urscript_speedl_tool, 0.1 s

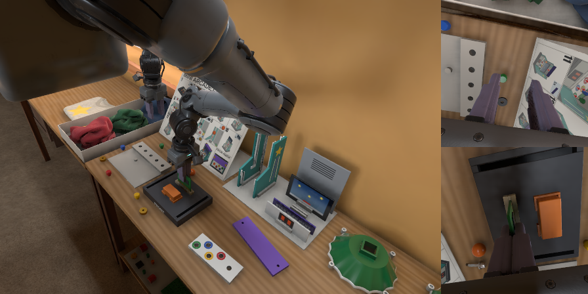R -85 644 682, -1 100 -1, -71 -1 -70, 5. L -232 586 987, 1 100 0, 71 0 70, 38. Base. Camera 728, 3 60 80, 100 -6 0

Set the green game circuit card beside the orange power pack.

speedl(in_tool([-0.003, -0.004, 0.025, 0.00, 0.00, 0.00]), a=5) # right
rq_move(255) # right
speedl(in_tool([0.000, 0.000, 0.000, 0.00, 0.00, 0.00]), a=5) # left
rq_move(152) # left
set_base([0.000, 0.000, 0.00])
